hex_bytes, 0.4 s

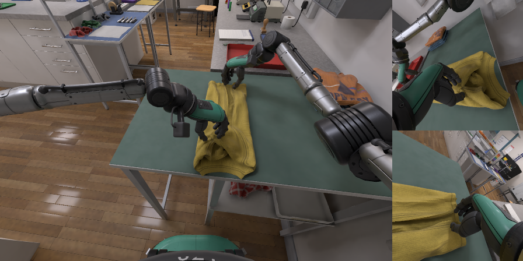R 144 389 570, -5 100 4, -76 -6 65, 26, tips 15 26 124, 21 67 125, 4 67 125, -12 68 122, -27 70 110. L 46 373 284, 8 100 3, -96 9 -28, 26, tips 15 -26 124, 21 -68 126, 4 -67 125, -13 -67 121, -28 -70 109. Base. Head 0 45. Camera 1315, 0 77 63, 100 0 0

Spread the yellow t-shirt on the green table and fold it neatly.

80E81C698800800800A568017CF8008028368058008328008008328008008308007F5838693800800800A4A7FE8348008007D28018007CA8018007C47FD8017CF800800800800800800
